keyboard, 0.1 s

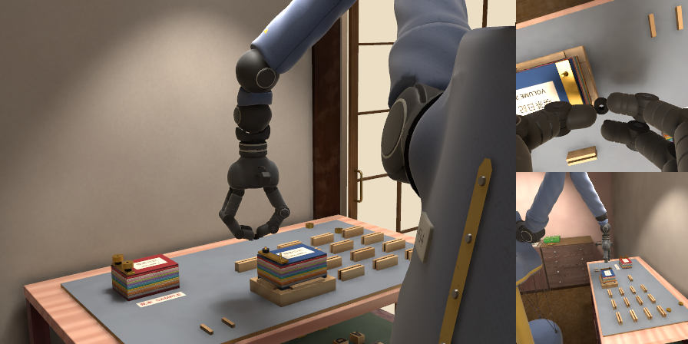R -18 400 1294, -2 100 0, -96 -2 -28, 6, tips 0 -17 159, 15 14 160, -15 10 159. Base. Camera 552, 0 20 98, 100 2 0

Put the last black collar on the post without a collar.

> d14 f5 q1 x3
